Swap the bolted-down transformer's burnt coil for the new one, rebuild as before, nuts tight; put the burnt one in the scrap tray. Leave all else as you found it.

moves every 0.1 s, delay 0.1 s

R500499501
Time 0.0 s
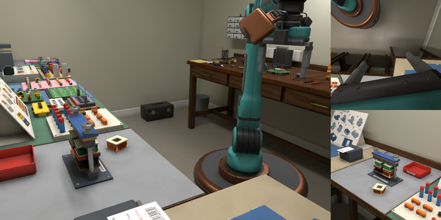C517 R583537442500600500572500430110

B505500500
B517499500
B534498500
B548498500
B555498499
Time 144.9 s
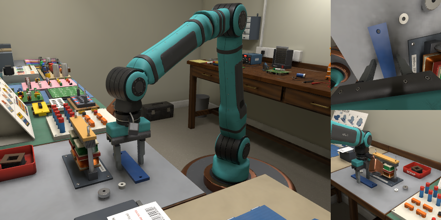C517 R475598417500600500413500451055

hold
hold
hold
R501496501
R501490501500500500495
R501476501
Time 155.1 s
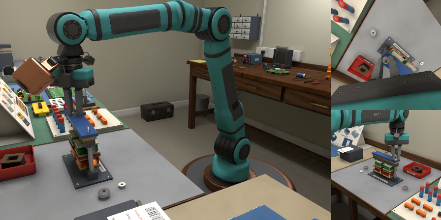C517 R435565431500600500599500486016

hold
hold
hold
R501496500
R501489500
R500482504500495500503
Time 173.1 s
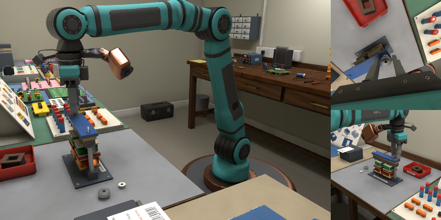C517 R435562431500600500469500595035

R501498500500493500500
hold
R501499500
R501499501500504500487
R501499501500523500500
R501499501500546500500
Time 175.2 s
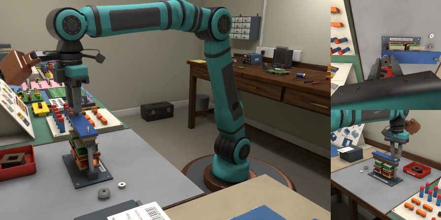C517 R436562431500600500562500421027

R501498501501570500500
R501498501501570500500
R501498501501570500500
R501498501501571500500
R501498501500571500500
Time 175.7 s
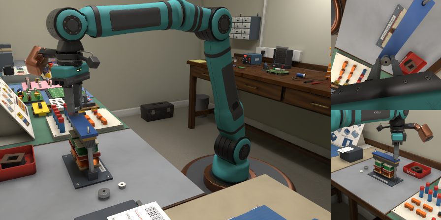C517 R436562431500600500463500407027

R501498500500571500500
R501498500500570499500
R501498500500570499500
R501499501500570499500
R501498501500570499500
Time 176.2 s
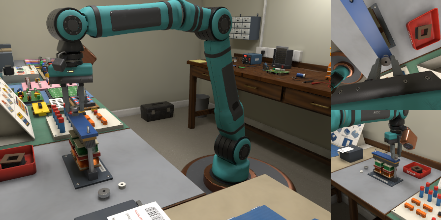C517 R436562431500600500401500485027

R501498501500563499500
R501498500500524499500
R501498500500479499510
R501498500500445500508
R501499501500432500500
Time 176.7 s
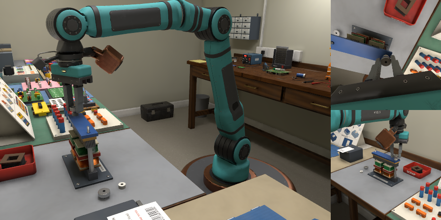C517 R436562431500600500410500544037

R501499501500430500500
R501499501500429500500
R501499500500429500500
R501499500500429501500
R501499500500430501500
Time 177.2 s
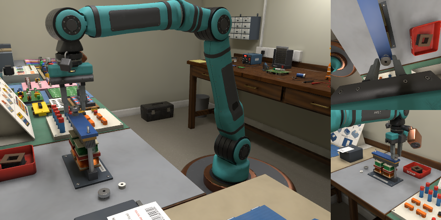C517 R435562431501600500415501447035

R501498500499430500500
R501498501499430500500
R501499501499430500500
R501499501500430501500
R501499500500430501500
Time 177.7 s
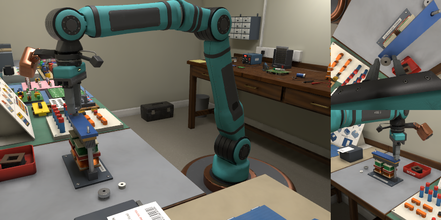C517 R435562431501600500493500400035

R501498500500430500500
R501498500499429500500
R501498501499429500500
R501499501499430500500
R501499501500430500500
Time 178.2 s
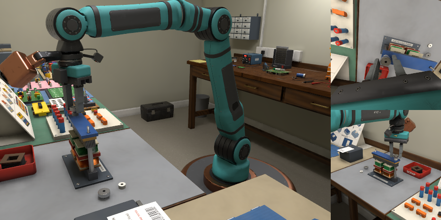C517 R435562431500600500583500444035

R501499500500430500500
R501499500500430500500
R501499500500430499500
R501499501500430499500
R501499500500429500500
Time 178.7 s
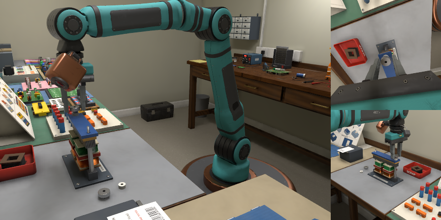C517 R436562431499600500590501543035

R501499501500430500500
R501498500500430500500
R501499500501430500500
R500499500501433500500
R501499501501453500500
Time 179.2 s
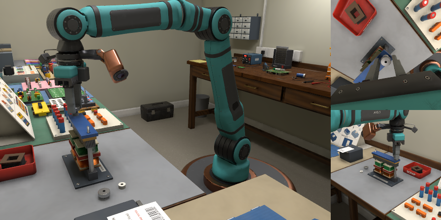C517 R435562431500600499497501600035

R501498501500475500500
hold
R501498500500499500500
R501499500
R501499500500505500487
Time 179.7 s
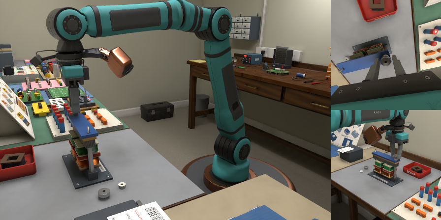C517 R435562431500600500456500590035

R501499501500524500500
R501499501500546500500
R501499501500563500500
R501499501500569500500
R501499500500570500495
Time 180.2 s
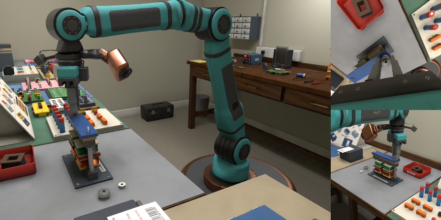C517 R435562431500600500497500600026

R501499500500570500500
R501499500500570500500
R501499500500570501500
R501498500500570501500
R501498501500571501500
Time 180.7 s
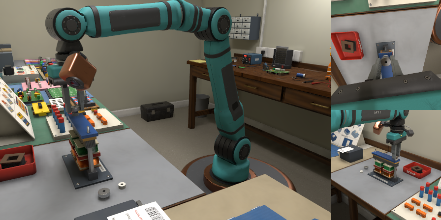C517 R436562431501600501585499553026

R501498501499571501500
R501499501500571501500
R501499501500570501500
R501499501500570501500
R501499501500570500500
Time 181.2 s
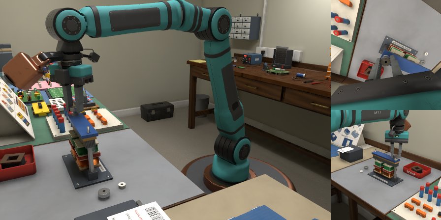C517 R436563431501600500593500462025

R501499501500570500500
R501499501501570500500
R501499501501570500500
R501499501501571500500
R501499501501571500500
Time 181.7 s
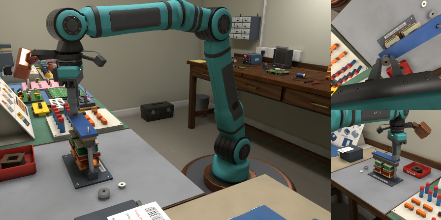C517 R435563431500600500504500400025

R501499500501570500500
R501498500500570500500
R501499500500570499500
R501499500500570499500
R501499500500570499500
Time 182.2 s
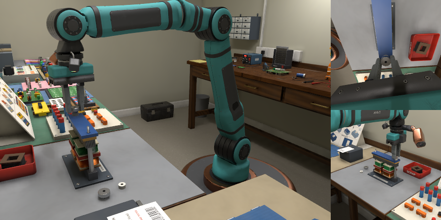C517 R435563431500600500416500446025

R501499500500570499500
R501499500500571499500
R501498500500563499500
R501498500500524500500
R501498500500479500510
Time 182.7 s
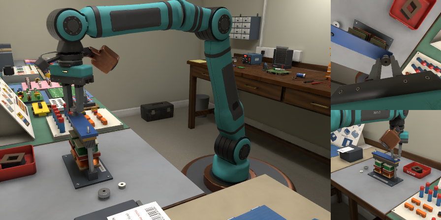C517 R436563431500600500407500536025

R501498500500445500500
R501498500500432500500
R501499501500430500500
R501499501500429500500
R501499501500429500500
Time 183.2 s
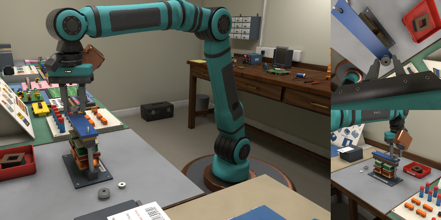C517 R435563431500600500401500486035

R501499500500429500500
R501499500500430500500
R501498500499430501500
R501498501499430501500
R501498501499430501500
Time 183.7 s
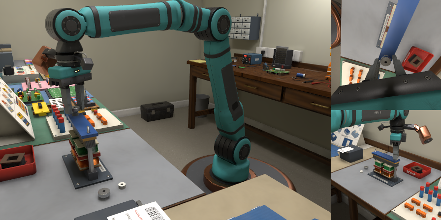C517 R435563431501600501463501407035

R501499501500430500500
R501499500500430500500
R501499500500430500500
R501498500499430500500
R501498501499430500500
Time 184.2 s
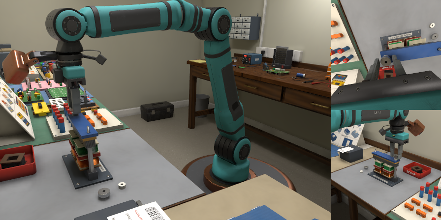C517 R435563431500600501553500415035

R501499501499430500500
R501499501500430500500
R501499500500430500500
R501499500500430500500
R501499500500433500500
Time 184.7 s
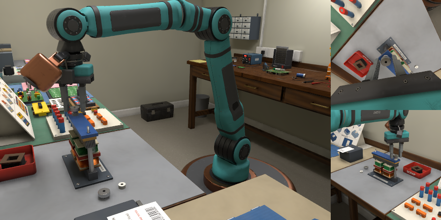C517 R436563431500600500600500503035

R501499501500453499500
R501499501500475499500
hold
R501499500500499500500
R501498500
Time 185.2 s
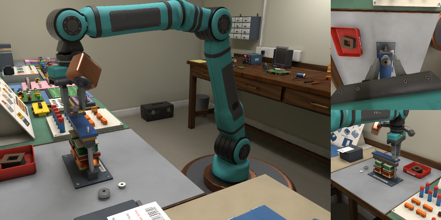C517 R436563431500600500572500569035

R501498500500504500477
R501498501500524500500
R501499501500546500500
R501499501500563500500
R501499501500569500500
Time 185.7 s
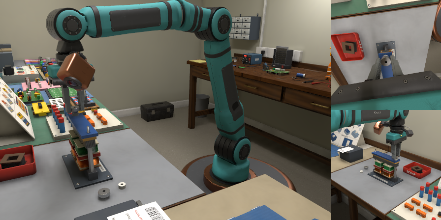C517 R436563431500600500581500559027

R501499501500570500500
R501499501500570500500
R501499501500570500500
R501499501500570500500
R501499501500571500500
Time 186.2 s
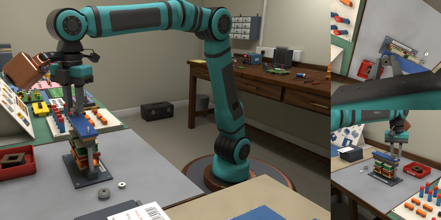C517 R436563431500600500593500462027

R501499501500571500500
R501499501500570500500
R501499500500570500500
R501499500500570500500
R501499500500570500500
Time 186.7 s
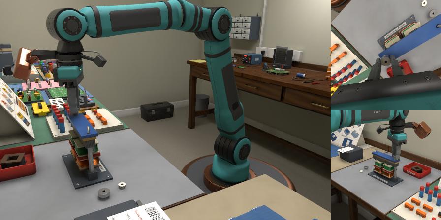C517 R436563431500600500504500400027

R501499501500570500500
R501499501500570500500
R501499501500571500500
R501499500500495500500
hold
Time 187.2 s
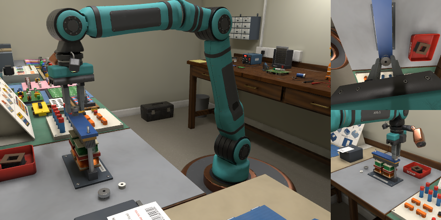C517 R435563431500600500416499446026

hold
hold
hold
R501499500500509500500
R501499500500518500500
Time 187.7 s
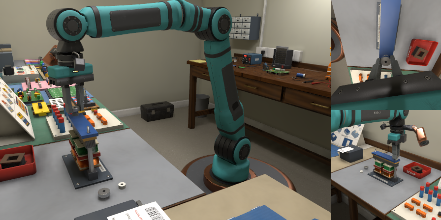C517 R435563431500600500432500426025

R501499500500526500500
R501499500500528500500
R501499500500528500500
R501499500500527500500
R501499500500520500500
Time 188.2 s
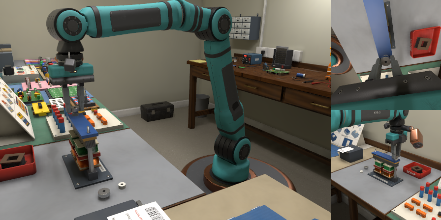C517 R435563431500600500415500448025

hold
hold
hold
hold
R501499500500502500514
hold
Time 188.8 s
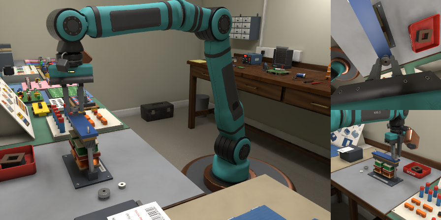C517 R435563431500600500406500466025

hold
hold
R501492501
R501482501
R507475495500491500500
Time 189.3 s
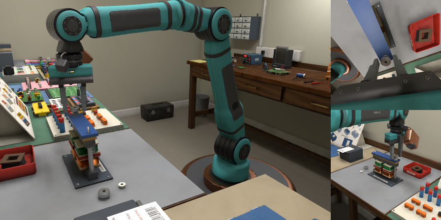C517 R435563431500600500406500467039

R517476484500476500500
R530483471500466500500
R540489460500465500500
R547494454500468500497
R550496451500468500497
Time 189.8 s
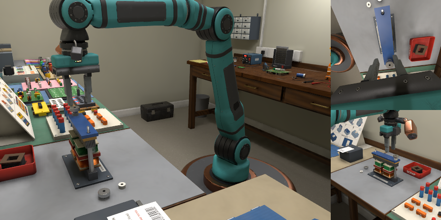C517 R441555425500600500417500444039

R550500451500466500500
R549503451499463500500
R547513454499459500500
R543525457499454499500
R535540466500452499500
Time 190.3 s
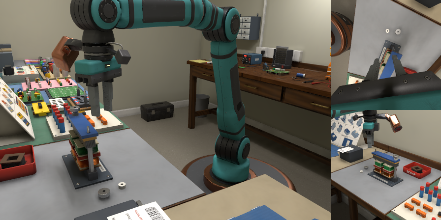C517 R464555402499600500461500408036

R525552475499452499500
R515561486499456500500
R508565494499459500500
R503560499499466500500
R500548501499474500500
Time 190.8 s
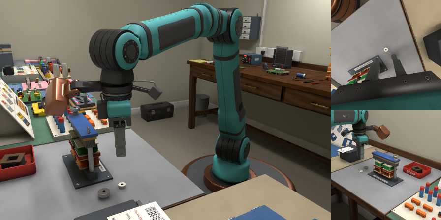C517 R474577391500600501528501404036

R500531502499483500500
R500515502
hold
hold
hold
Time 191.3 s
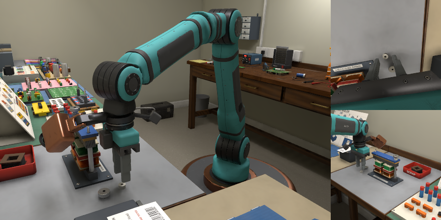C517 R474591391500600500552500415036

hold
hold
hold
R499498502
hold
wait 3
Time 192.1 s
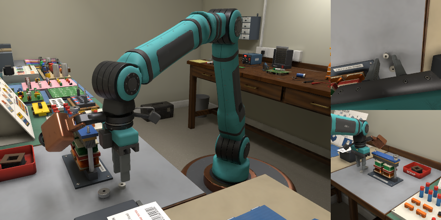C517 R474591391500600500552500414036

R500507501
R500515501
R500520501
R500518501
R500511501
R500505501500500500477
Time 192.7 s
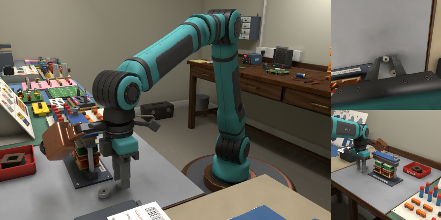C517 R474597391500600500552500414036

hold
hold
hold
R501497501
R501493501500500500495
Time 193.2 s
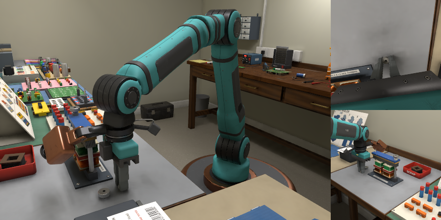C517 R474598392500600500552500414017

R501485501
R500469501
R500454501
R500441501
R499436502
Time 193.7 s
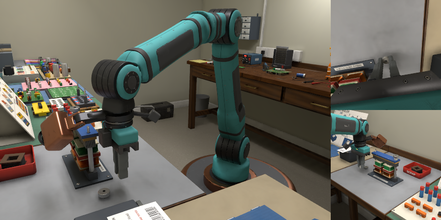C517 R474588392500600500552500414017

R496435502
R492437504500499500500
R487445506500494500500
R483456508500486500500
R479470509500470500500
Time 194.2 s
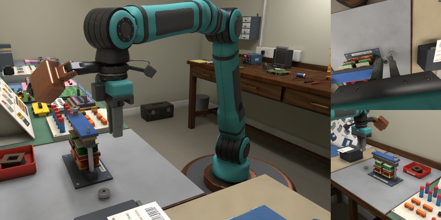C517 R471564392500600500553500415017

R476482509500456500500
R469493512500448500500
R465499514500448500500
R467505513500448500500
R475508510500451500500
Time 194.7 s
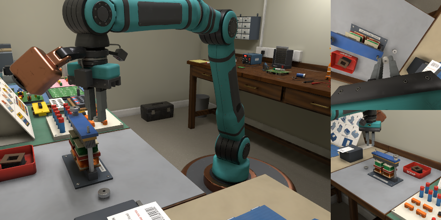C517 R459557397500600500594500466017

R487507506500464500500
hold
R500500502
R501499501
hold
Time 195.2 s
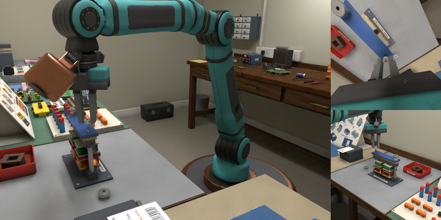C517 R454559399500600500600500505017

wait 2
R501500501
R500502501
R500505501
R500506500
R501506500
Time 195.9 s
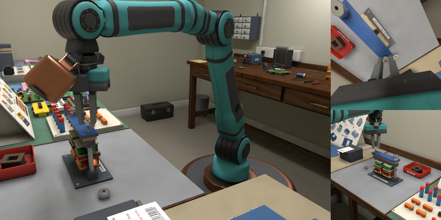C517 R454560399500600500600500505017

R501506501
R501506501
R501506501
R501506501
R500505501
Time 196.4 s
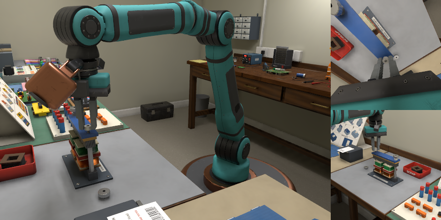C517 R454563399500600500600500505017

R500503501
hold
hold
hold
R501498501500499500512
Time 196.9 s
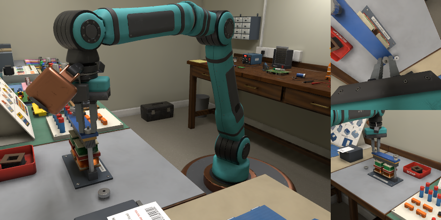C517 R454565399500600500600500505017

hold
hold
hold
R500497501
R500490501
R502483498500496500503
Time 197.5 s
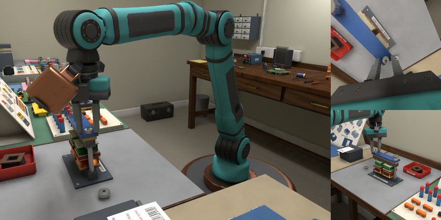C517 R454565399500600500600500506029

R508479490500479500500
R515482480500461500500
R520489471500450500500
R522498468500447500505
R521511470500445500500
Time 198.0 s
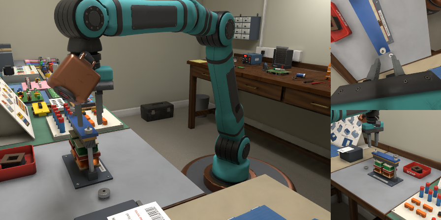C517 R457558393500600500592500540032

R517524475500442500503
R513539482500440499500
R509549488500439499503
R505557494500441499500
R503557497499446500500
